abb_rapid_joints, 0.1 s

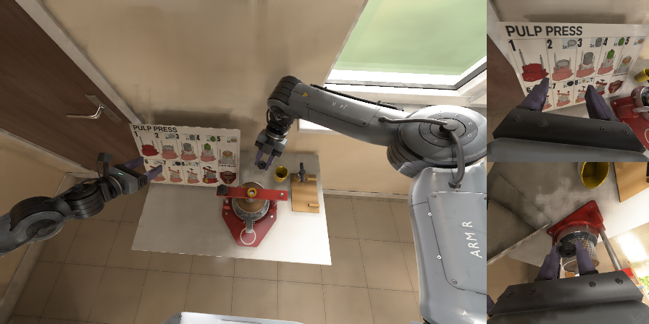R joints 97 11 -116 71 -70 42 -4, 483 -49 207, -42 20 -89, -43 -90 0, 32. L joints 73 99 -105 134 -9 -19 -100, 434 350 238, 74 -27 -61, -34 -94 0, 70. Torso joints 531. Base. Head 4 66. Camera 219 4 801, 41 3 -91, 7 -100 0
T_ROB_R: MoveAbsJ [97.0,10.9,-116.4,70.9,-70.0,42.2,-4.1], vmax, fine, tool0;
T_ROB_R: g_MoveTo 31.7;
T_ROB_L: MoveAbsJ [73.3,99.4,-104.8,133.7,-8.9,-19.0,-99.7], vmax, fine, tool0;
T_ROB_L: g_MoveTo 69.9;
Set_torso [531.2];
Set_base [0.0,0.0,0.0];
Set_head [4.0,66.0];

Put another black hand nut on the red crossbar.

T_ROB_R: MoveAbsJ [102.9,12.8,-117.4,74.1,-71.0,46.8,-2.5], vmax, fine, tool0;
T_ROB_R: g_MoveTo 0.0;
Set_base [-0.1,-0.1,0.0];
